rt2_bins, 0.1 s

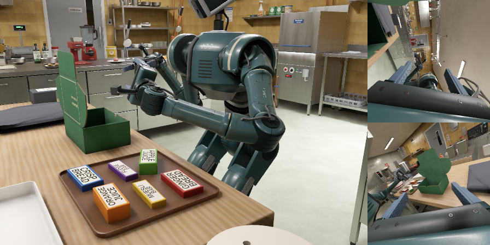R 252 -314 216, 76 65 -7, 63 -75 -20, 110. L 415 84 239, -11 -97 22, -30 24 92, 82. Base. Camera 761 1019 372, -47 -84 -28, -87 49 -1

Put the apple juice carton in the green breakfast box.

0 128 128 128 128 128 128 0 132 131 115 143 95 121 76 128 128 128
